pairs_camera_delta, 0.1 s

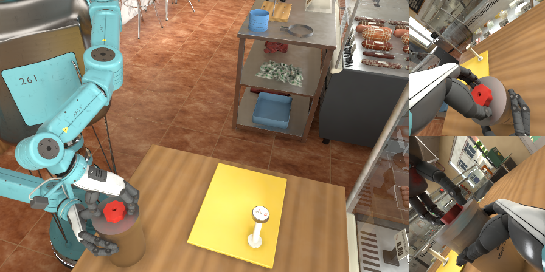R -220 228 770, 100 2 4, 2 66 -75, 96, tips 15 -11 123, 21 105 124, 4 103 126. L -213 174 721, -2 75 67, -98 11 -14, 60, tips 15 -9 125, 24 -84 126, 6 -83 126. Base. Camera 799, 1 -75 -67

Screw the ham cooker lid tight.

R: position x=+1 y=+0 z=+0 rotation rx=+0.1 ry=-0.1 rz=+0.0 grip=-11 thumb thumb_x=+2 thumb_y=+34 thumb_z=+4 index index_x=-1 index_y=-19 index_z=+4 middle middle_x=+0 middle_y=-17 middle_z=+0 | L: position x=+1 y=+0 z=+0 rotation rx=+0.0 ry=+0.1 rz=+0.1 grip=-7 thumb thumb_x=+0 thumb_y=-3 thumb_z=+0 index index_x=+0 index_y=+4 index_z=+0 middle middle_x=+0 middle_y=+5 middle_z=+0
